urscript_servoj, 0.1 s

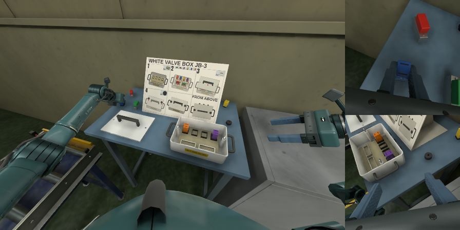R joints 74 119 -81 125 -45 47 -60, 332 -387 144, 54 54 -64, 71 -70 1, 79. L joints 60 21 -40 53 -139 55 5, 746 236 30, 68 -13 -72, -19 -98 -1, 21. Torso joints 406. Base. Head -7 41. Camera 113 -10 441, 75 -9 -66, -12 -99 0
servoj([1.2887, 2.0829, -1.4115, 2.1754, -0.7799, 0.8186, -1.0398]) # right
rq_move(71) # right
servoj([1.0510, 0.3635, -0.6949, 0.9165, -2.4321, 0.9669, 0.0837]) # left
rq_move(206) # left
set_torso([0.406])
set_base([0.000, 0.000, 0.0000])
set_head([-0.1205, 0.7204])

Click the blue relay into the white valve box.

servoj([1.2892, 2.0840, -1.4124, 2.1756, -0.7792, 0.8188, -1.0411]) # right
servoj([1.0720, 0.3728, -0.6939, 0.9428, -2.4278, 1.0054, 0.0946]) # left
rq_move(229) # left
set_head([-0.1232, 0.7201])
